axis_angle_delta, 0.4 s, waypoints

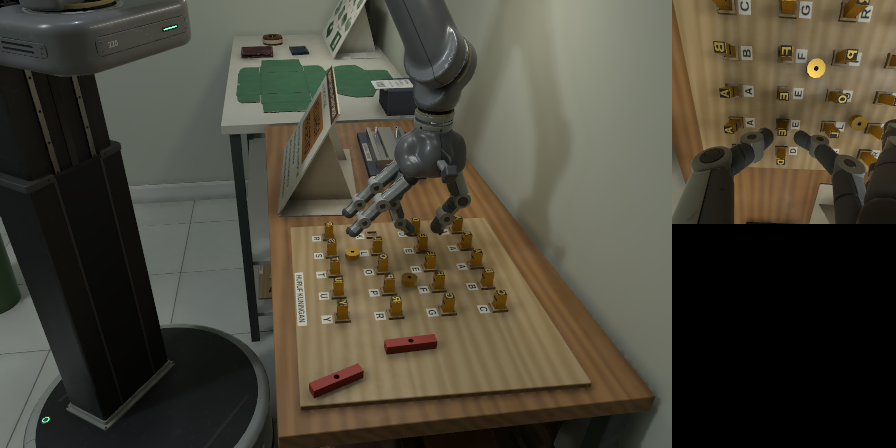R 619 149 887, 0 0 -100, -84 -54 0, 27, tips 0 -26 176, 30 124 157, 0 24 178, -30 124 157. Base. Camera 842 -622 1372, -38 76 -53, 89 45 0

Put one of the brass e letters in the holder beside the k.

position: 0.0 0.0 -2.1; gripper: 1.0; thumb: 0.0 0.8 0.0; index: 0.0 0.0 0.0; middle: 0.0 -1.0 0.0; ring: 0.0 0.0 0.0
base: 0.0 0.0 0.0
